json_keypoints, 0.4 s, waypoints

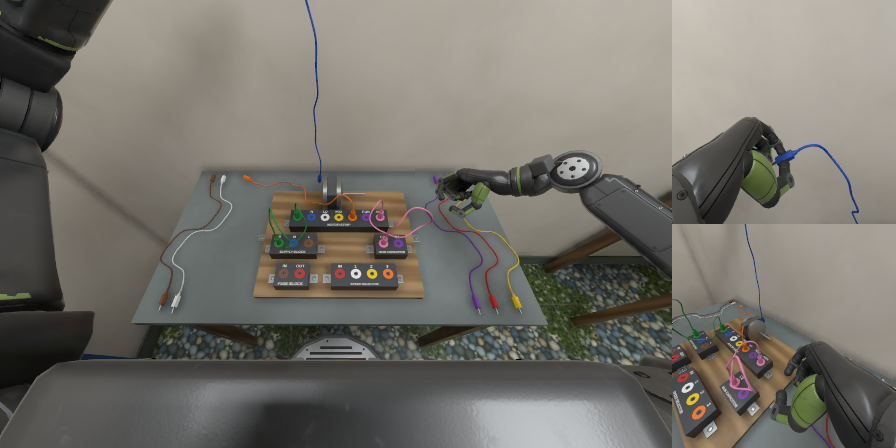R 435 -260 151, -25 54 -81, 91 42 0, 12, tips 17 28 107, 17 66 108, 7 43 74, -10 40 66, -21 39 59. L 612 114 494, 47 -12 -88, -87 -27 -42, 0, tips 17 -36 105, 19 -57 107, 6 -45 63, -10 -43 56, -22 -42 51. Base. Head 0 56. Camera 94 -1 584, 56 0 -83, 0 -100 0
{"right": {"points": [464.5, -324.5, 247.9, 420.1, -266.6, 151.3, 449.0, -253.3, 151.2], "thumb": [17.4, 27.7, 106.7], "index": [17.4, 66.0, 107.9], "middle": [6.6, 43.1, 74.3], "ring": [-9.9, 40.1, 65.9], "little": [-21.5, 38.8, 59.2]}, "left": {"points": [556.4, 128.4, 598.9, 603.5, 111.3, 489.4, 620.8, 116.6, 497.9], "thumb": [17.5, -36.1, 105.3], "index": [18.6, -56.6, 107.1], "middle": [6.5, -45.3, 62.5], "ring": [-9.9, -43.3, 55.7], "little": [-21.9, -41.9, 51.0]}, "base": [0.0, 0.0, 0.000], "head": [0.002, 0.979]}

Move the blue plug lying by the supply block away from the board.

{"right": {"points": [464.6, -324.4, 247.9, 420.3, -266.5, 151.3, 448.9, -253.3, 151.3], "thumb": [17.3, 27.6, 106.7], "index": [17.9, 65.5, 107.8], "middle": [6.2, 43.0, 73.6], "ring": [-10.0, 40.6, 65.8], "little": [-21.2, 38.9, 58.8]}, "left": {"points": [562.9, 159.8, 649.1, 610.5, 138.9, 540.5, 627.5, 145.5, 548.5], "thumb": [22.5, -59.2, 90.0], "index": [23.7, -34.6, 91.1], "middle": [6.5, -44.6, 63.3], "ring": [-10.0, -43.6, 55.5], "little": [-21.5, -41.9, 51.0]}, "head": [0.002, 0.976]}
